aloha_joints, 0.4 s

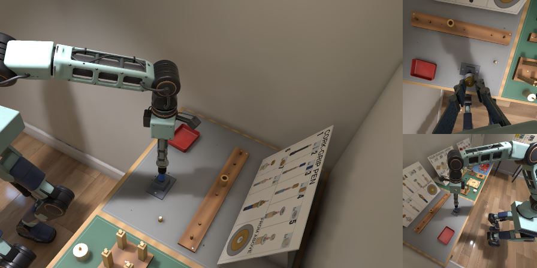R joints 9 43 36 67 -24 78 -171, 616 116 159, 0 0 -100, 27 -96 0, 24. Torso joints 262. Base. Camera 828 -483 963, -12 66 -74, 95 29 11
[0.151, 0.744, 0.633, 1.166, -0.423, 1.355, -2.979, 0.18, 0.262, 0.000, 0.000, 0.000]

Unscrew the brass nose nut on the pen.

[0.161, 0.741, 0.643, 1.172, -0.423, 1.349, -3.016, 0.09, 0.262, 0.000, 0.000, 0.000]
